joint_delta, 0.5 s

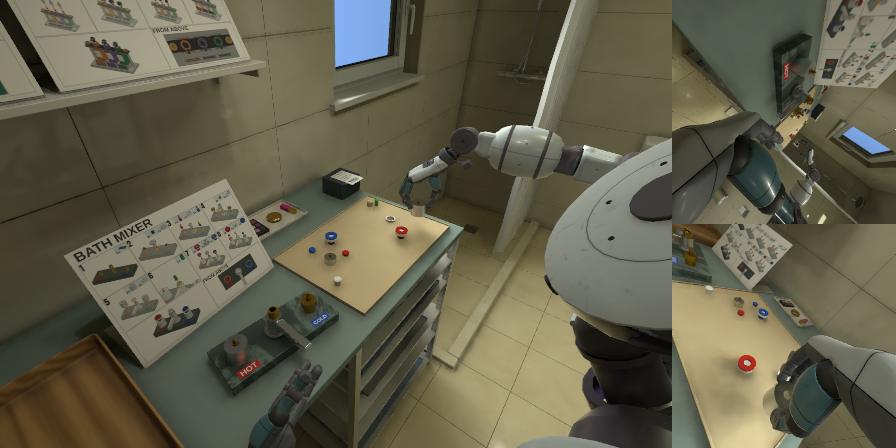R joints 139 84 -102 95 107 -57 -26, 710 -559 896, 0 0 -100, 85 53 0, 42, tips 21 26 153, 34 87 154, 9 90 155. L joints 26 28 21 137 108 -71 114, 503 178 973, 7 -85 52, -45 44 78, 119, tips 21 14 152, 30 -130 154, 6 -130 154. Torso joints 287. Base. Camera 236 388 1504, 56 -61 -56, -75 -67 -1

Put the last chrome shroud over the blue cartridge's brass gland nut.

R538468480617424515671486t501514497i499493498m500493498 L500500500499500500500500t500500500 B500500500
